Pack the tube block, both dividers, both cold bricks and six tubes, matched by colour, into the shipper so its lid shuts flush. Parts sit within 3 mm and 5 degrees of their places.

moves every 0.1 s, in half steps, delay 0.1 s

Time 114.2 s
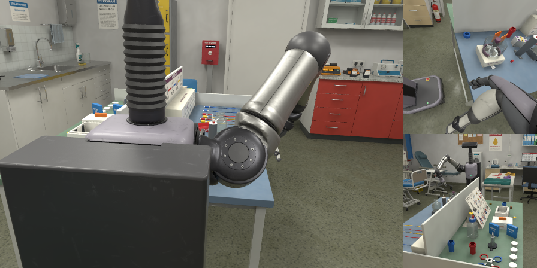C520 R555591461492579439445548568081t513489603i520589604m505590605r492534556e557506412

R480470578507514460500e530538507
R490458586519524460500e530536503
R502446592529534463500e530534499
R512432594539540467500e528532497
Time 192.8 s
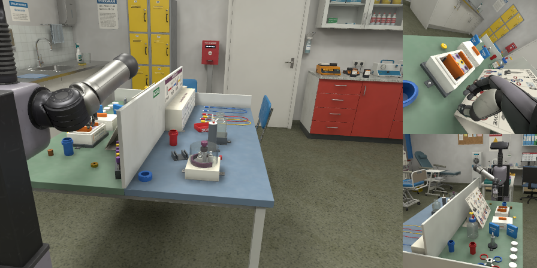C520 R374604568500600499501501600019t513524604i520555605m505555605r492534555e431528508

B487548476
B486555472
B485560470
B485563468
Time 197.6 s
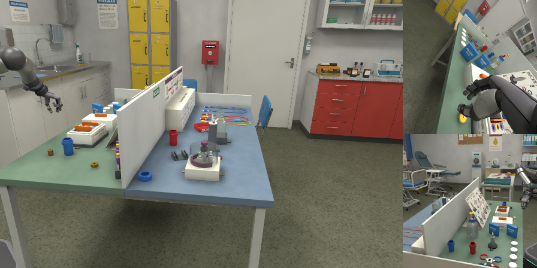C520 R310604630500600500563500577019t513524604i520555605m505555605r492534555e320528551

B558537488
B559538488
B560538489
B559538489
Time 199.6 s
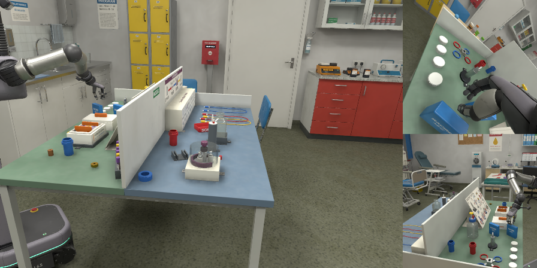C520 R341604705500600500571500571019t513524604i520555605m505555605r492534555e342528622

hold
hold
R495500488500498500500t500492500i500508500m500508500
R491502477500494500500t500483500i500517500m500517500
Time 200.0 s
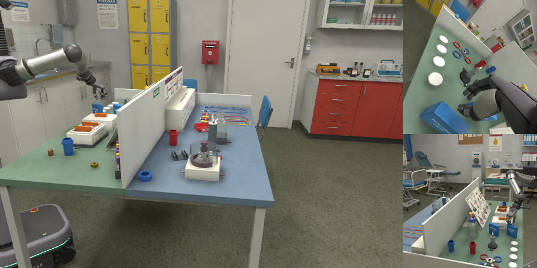C520 R341604705500600500571500571019t513524604i520555605m505555605r492534555e342528622

R490504472500492500500
R489506469501492498500
R490508472501492498500
R490510477
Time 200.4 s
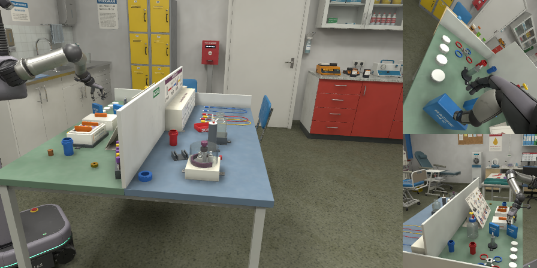C520 R340605701500600500568500574051t513508604i520571605m505571605r492534555e344527617

R492508485500496500500
hold
hold
hold
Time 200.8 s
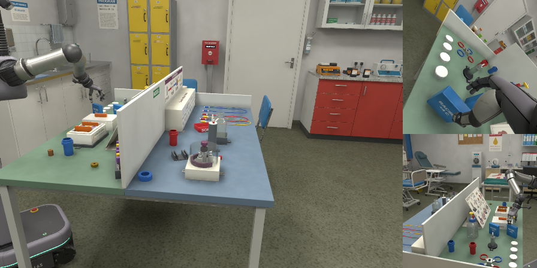C520 R339606698500600500566500575052t513507604i520571605m505572605r492534555e344527616

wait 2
R500516500t500507500i500495500m500495500
R500534500
R500546500i500495500m500495500
R500542500t500505500i500495500m500495500
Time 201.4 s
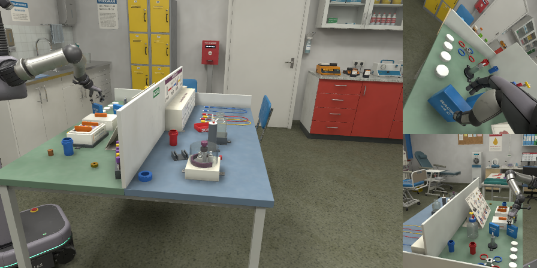C520 R339610698500600500566500575043t513512604i520567605m505568605r492534555e345530617

R497528501i500495500m500495500
Rt500504500i500495500m500495500
Rt500503500i500495500m500495500
Rt500503500i500495500m500495500
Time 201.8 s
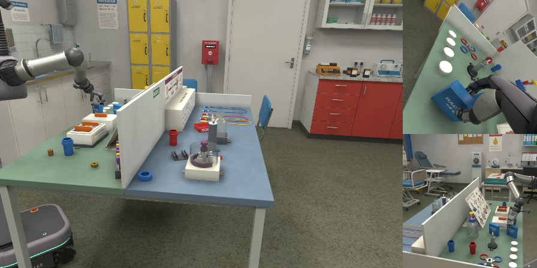C520 R339615698500600500566500575033t513516604i520562605m505562605r492534555e345532618

Rt500503500i500495500m500495500
Rt500504500i500495500m500495500
Rt500504500i500495500m500495500
Rt500504500i500495500m500495500
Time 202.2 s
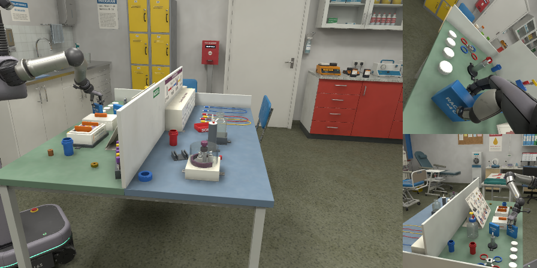C520 R339615698500600500566500575025t513519604i520557605m505557605r492534555e345532618

Rt499500500i500499500m500499500
Rt501509498i499497499m500496498r500500499
Rt501518495i499493497m500493496r500500497
Rt502523492i498490496m499490495
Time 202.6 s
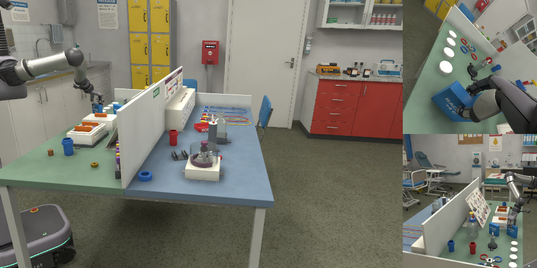C520 R339615698500600500566500575022t513520604i520555605m505554605r492534555e345532618

Rt502522493i499490497
R498496499t502522493i499489497m499489496r500500498
R498480499r500500498
R498462499r500500498
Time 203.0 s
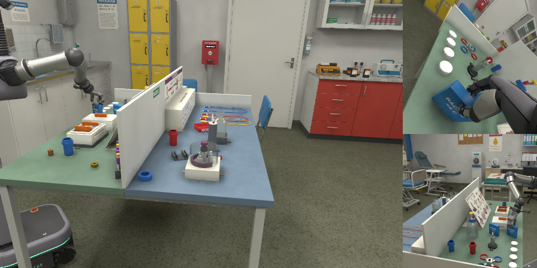C520 R339615698500600500566500575020t513522604i520554605m505554605r492534552e345532618

R499446497500498500500r500500498
R499440493500496500500e499474472
R500440487500494500500r500500498
R503444481500492500500
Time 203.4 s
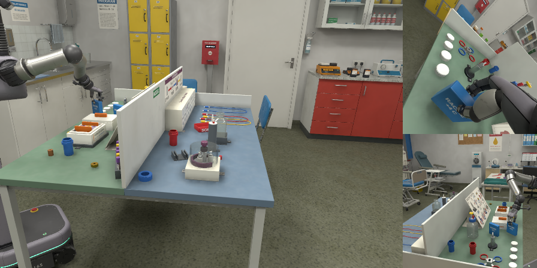C520 R340607697500600500565500576020t513522604i520554605m505554605r492534550e345528615

R504448475500492500500
R506452471500492500500r500501499
R506456467500492500500
R509460462500490500500
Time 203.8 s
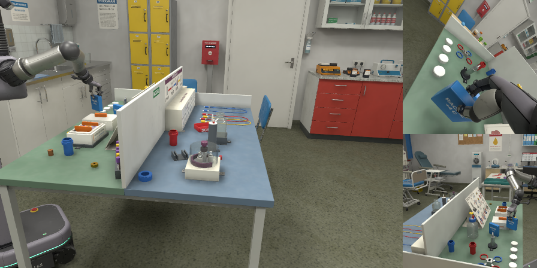C520 R341597693500600500561500579020t513522604i520554605m505554605r492534548e345523606

R510464455498490499500
R513466450498488499500r500501499
R513470446500488500500
R514472442500486500500
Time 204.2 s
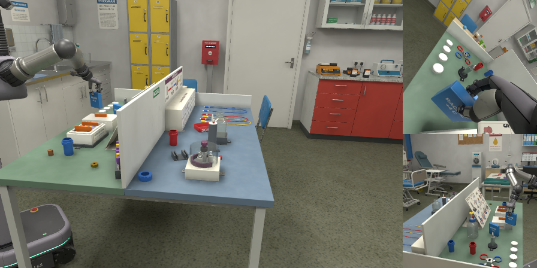C520 R343592685500600500556500583020t513522604i520554605m505554605r492535547e344521594

R515476436500484500500
R516478431500482500500e492526408
R518484426500482500500
R520486423497482501500
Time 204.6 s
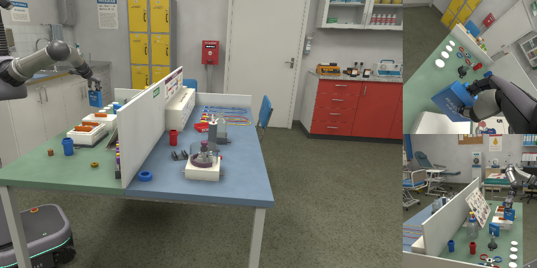C520 R346588673500600501547500588020t513522604i520554605m505554605r492536547e343525578

R520490418498480499500
R523492413498478499500
R524496402500476500500
R528498390500474500500
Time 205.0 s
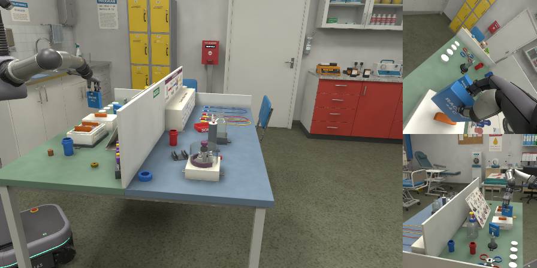C520 R351586659500600500536500593020t513522604i520554605m505554605r492536547e338535560

R530500382500472500500
R530502378498472499500
R528504382497476501500
R526506385497478501500
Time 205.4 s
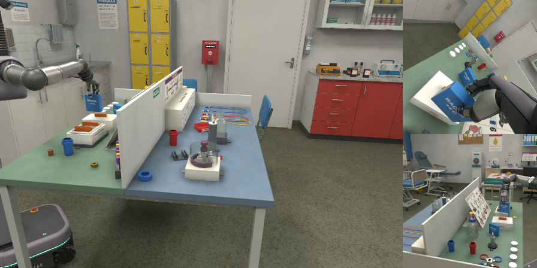C520 R356587638500600501521499598020t513522604i520554605m505554605r492536547e327557545

R521508400498484499500
R516510414498488499500
R508512437
R504514454497496501500
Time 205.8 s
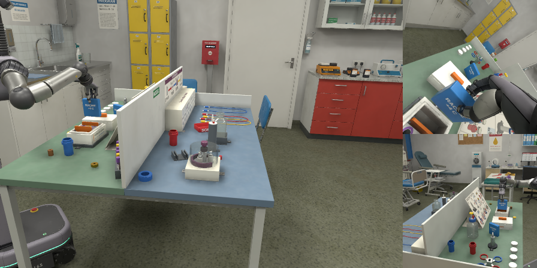C520 R360588621500600501512499599020t513522604i520554605m505554605r492536547e318570541

R499510477
R500504491
hold
hold
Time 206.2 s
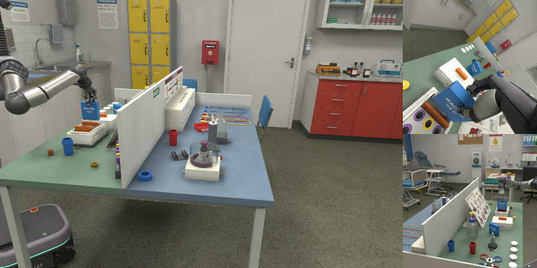C520 R360590616500600500511500599020t513522604i520554605m505554605r492536547e316572540

hold
R496500503498500499500
R496504503496500498500
R498508504
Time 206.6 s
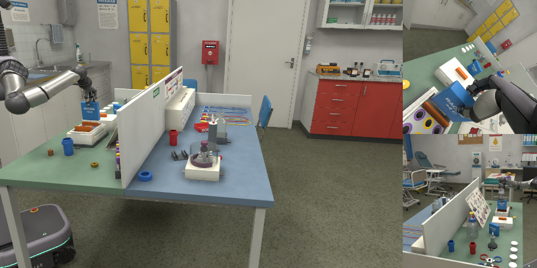C520 R360591616500600500511500599020t513522604i520554605m505554605r492536547e316572540

R498510504
R499512502
R499512502
R499516502
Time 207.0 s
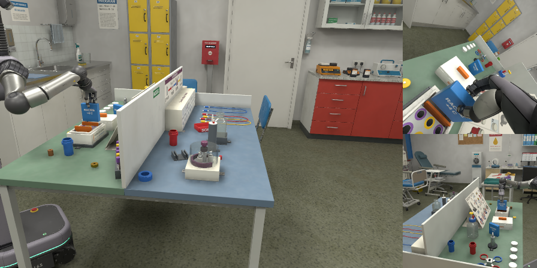C520 R360593616500600498510501599020t513522604i520554605m505554605r492536547e315572540

R498522504
R497526501
R497528501
R499526502
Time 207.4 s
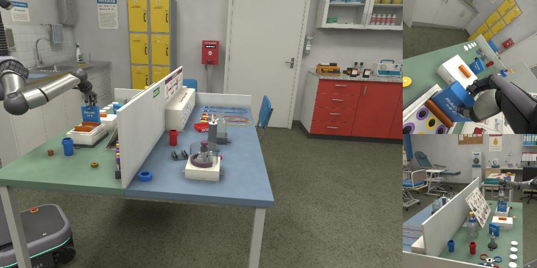C520 R360597616500600498511501599020t513522604i520554605m505554605r492536547e314573539

R499528502
R499528502
R499528502
R497526501
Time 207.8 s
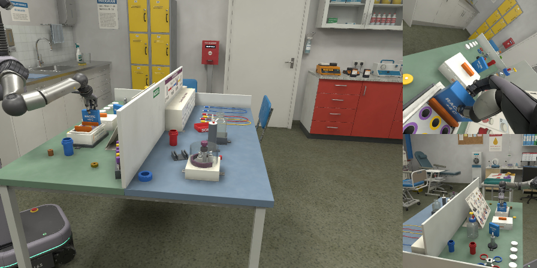C520 R360602616500600499511501599020t513522604i520554605m505554605r492536547e313574539

R497526501
R499526502
R499526502
R499522502
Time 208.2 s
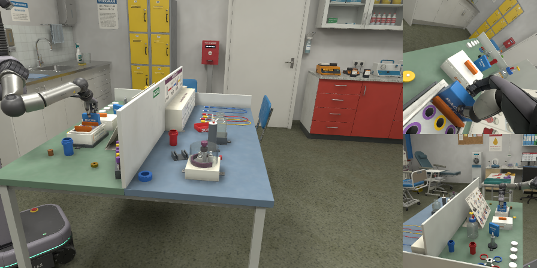C520 R360607616500600499510501599020t513522604i520554605m505554605r492536547e312575539

R499514502
R499510502
R499508502
hold
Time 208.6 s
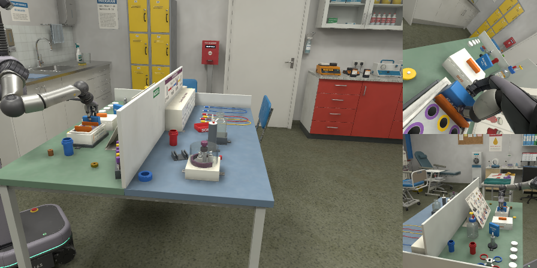C520 R360610616500600499510501599020t513522604i520554605m505554605r492536547e312575539

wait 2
Rt501511497i499494498m500495498
R499498502t501500500i500499500m500499500
Rt500498500i500502500m500501500
Rt500498500i500503500m500503500
R497496501t500497500i500504500m500504500
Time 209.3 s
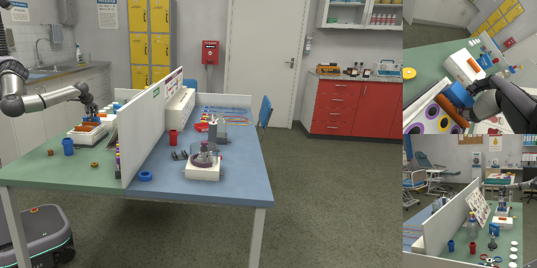C520 R360611617500600499511501599024t513519604i520555605m505555605r492536547e312575539

R497494501t500493500i500508500m500509500r500499502
R499484502t500495500r500499504
R499474502t500497500m500505500r500498506
R499462502r500499505
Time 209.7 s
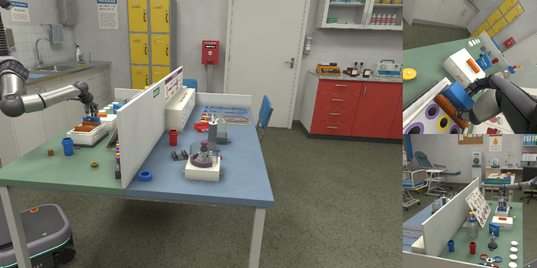C520 R360608616500600499511501599037t513514604i520563605m505564605r492534551e312575539

R499460502r500499504
R499470502r500500503
hold
hold
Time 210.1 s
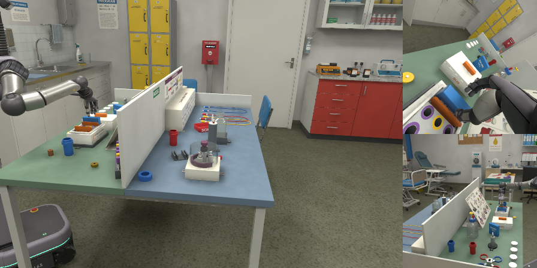C520 R360603616500600499511501599037t513514604i520564605m505564605r492534555e313573539

hold
R503486506t500496500i499505500m500504500
R509476514500502500500t500493500i499508500m500508500
R514470525500504500500
R515472535500506500500i500504500
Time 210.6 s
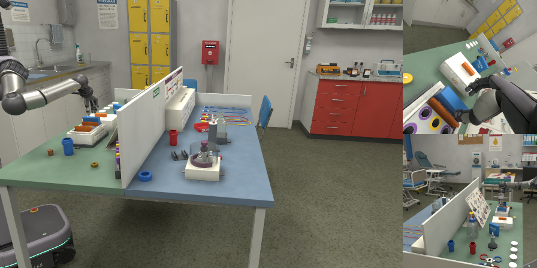C520 R361601617500600499511501599047t513510604i520569605m505569606r492534555e315571539

R513476548500508500500
R514480559501508498500
R514484573501510498500
R514488582502514501500
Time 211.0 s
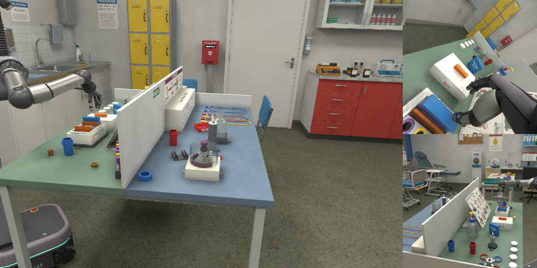C520 R364597626501600499515501599052t513507604i520571605m505572605r492534555e324562543

R514490593502516501500
R514492602502520501500
R513496608501520498500
R514498611501522498500
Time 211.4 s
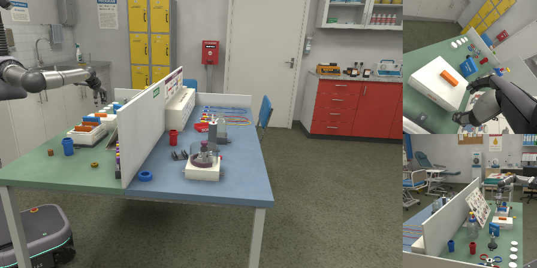C520 R366595642500600499525501597052t513507604i520571605m505572605r492534555e335543553

R511504612501522498500
R512506610503522499500
R511510608503522499500
R512512603503520499500
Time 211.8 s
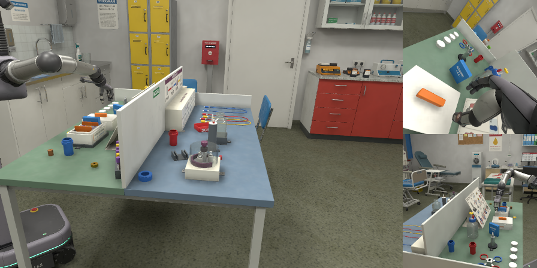C520 R369596661500600499538501592052t513507604i520571605m505572605r492534555e343529573

R510514598503518499500
R510518593503516499500
R510522589501516498500
R511524587501514498500
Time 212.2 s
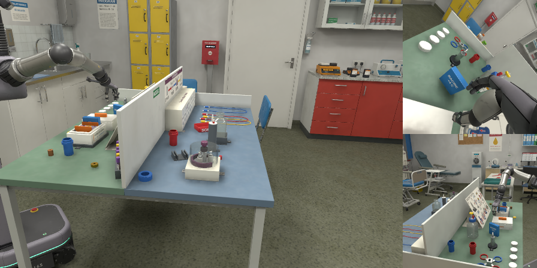C520 R371599678500600500548500588052t513507604i520571605m505572605r492534555e346525592

R510526584500512500500
R509528577502510501500e504524583
R509526565e501526566
R505522550501504498500e501524550
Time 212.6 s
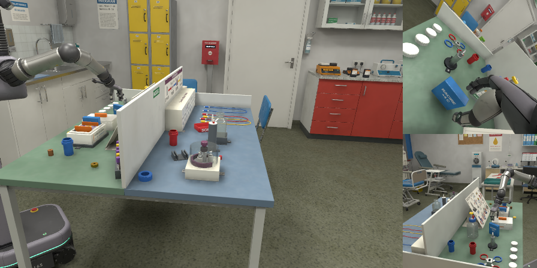C520 R373604692499600500554500584052t513507604i520571605m505572605r492534555e347528608

R502512530501502498500e499514531
R500504513
hold
hold
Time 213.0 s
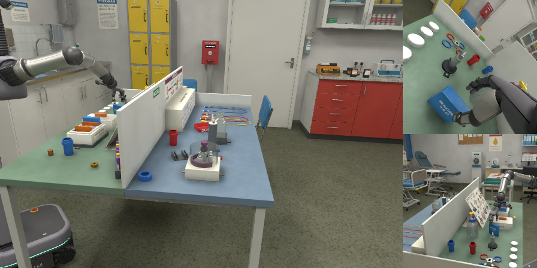C520 R374606697500600500555500583052t513507604i520571605m505572605r492534555e346530612

hold
hold
R498498499
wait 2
R496514498500502500500t500506500i500495500m500495500
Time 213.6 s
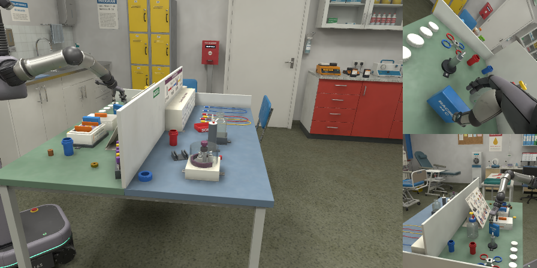C520 R374606697500600500555500583052t513507604i520571605m505572605r492534555e346530611

R496532498498504499500
R496544498t500506500i500495500m500495500
R497542501t500505500i500495500m500495500
R497528501t500504500i500495500m500495500
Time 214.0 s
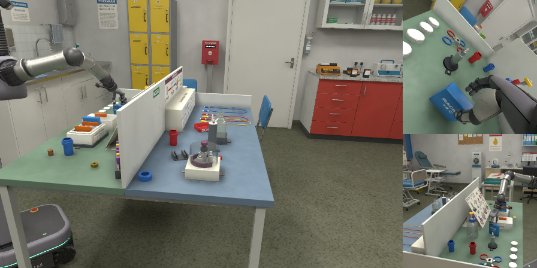C520 R374613697500600499557500582040t513513604i520566605m505566605r492534555e347532614

Rt500504500i500495500m500495500
Rt500504500i500495500m500495500
Rt500504500i500495500m500495500
Rt500504500i500495500m500494500
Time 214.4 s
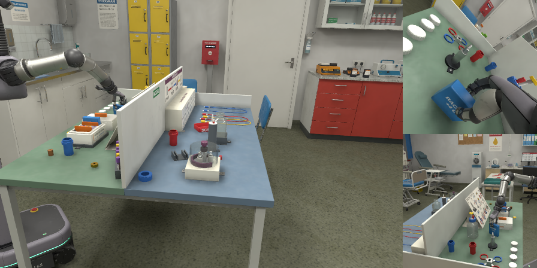C520 R374615697500600499557500582031t513517604i520560605m505561605r492534555e347533614

Rt500504500i500495500m500494500
Rt500504500i500495500m500494500
Rt500504500i500495500m500494500
Rt500504499i500498499m500498499
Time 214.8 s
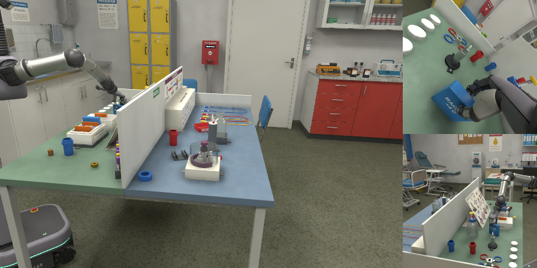C520 R374614697500600500557500582022t513520605i520555606m505555606r492534555e347533614

Rt501513496i499495498m500495497r500500498
Rt502522493i499491497m499491495
Rt502523492i499490496m499489495r500500497
Ri499488497
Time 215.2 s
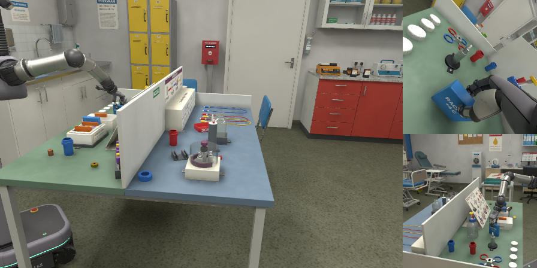C520 R374615697500600499557500582020t513522604i520555605m505554605r492534553e347533614

R497494501r500500498
R498478499r500500498
R496460498i498488496m500488495r500500498
R496442495500498500500
R495434493r500500498
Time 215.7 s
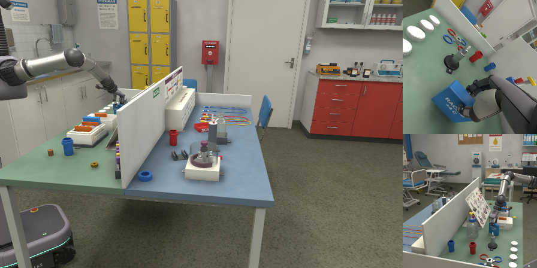C520 R375612697500600499557500582020t513522604i520554606m505554605r492534551e347531613

R494432486500496500500e498476465
R494434481500494500500
R493438474500494500500i498489496r500501498
R492440469500494500500
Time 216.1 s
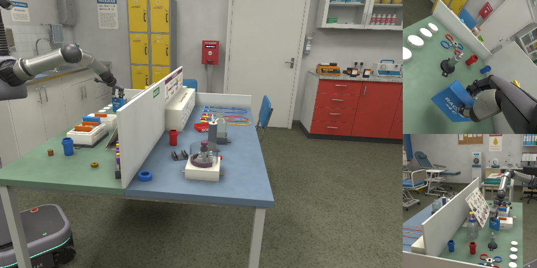C520 R374601694500600500555500584020t513522604i520554605m505554605r492534549e346527608

R490446463500494500500
R489448460500494500500
R490454454500494500500m499489496r500501499
R488456449500492500500
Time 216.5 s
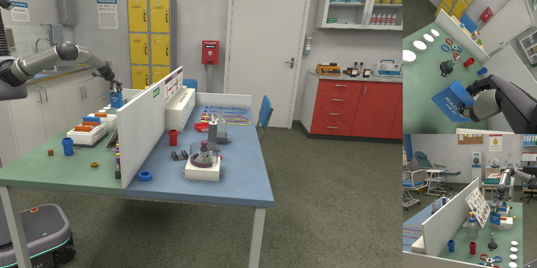C520 R373591688500600500552500586020t513522604i520554605m505554605r492535547e345522597

R489460440500492500500
R487462434500490500500e493508419
R485468429500490500500
R485470425500490500500
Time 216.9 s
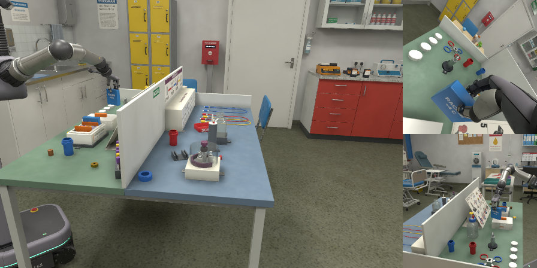C520 R371584677500600500547500588020t513522604i520554605m505554605r492536547e344523583

R484474417498490499500
R483478412498488499500
R481482407500486500500
R480486404499486502500
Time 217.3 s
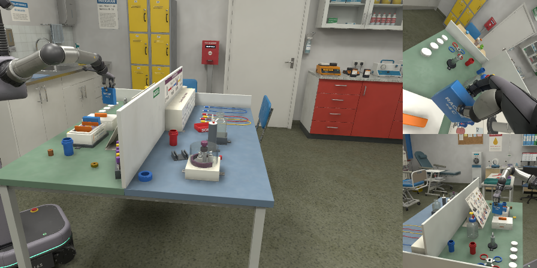C520 R369580662501600500541499591020t513522604i520554605m505554605r492536547e340528567

R480490399499486502500
R480492395497484501500
R480496388500484500500
R478498378500482500500
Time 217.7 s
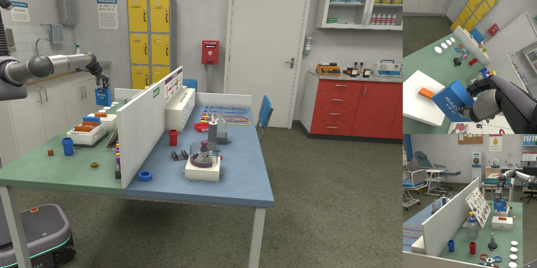C520 R366579644500600500533500595020t513522604i520554605m505554605r492536547e333544550

R476502373500482500500e433644442
R477504371497482501500e428624456
R477506371497484501500e426602468
R478508373497486501500
